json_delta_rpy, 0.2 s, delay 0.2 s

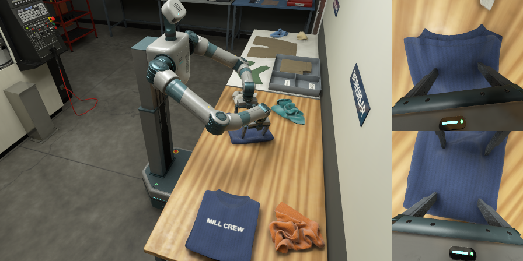R 606 -37 843, -15 27 -95, 87 50 0, 128. L 525 109 842, 1 0 -100, 87 50 1, 126. Base. Camera 710 -1369 1941, -27 72 -63, 94 34 -2

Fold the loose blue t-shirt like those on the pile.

{"right": {"position": {"x": -8.5, "y": -4.5, "z": 0.5}, "rotation": {"roll": 0.1, "pitch": 0.0, "yaw": 4.7}}, "left": {"position": {"x": -19.8, "y": -13.1, "z": 0.3}, "rotation": {"roll": 0.1, "pitch": 0.0, "yaw": 4.7}}}
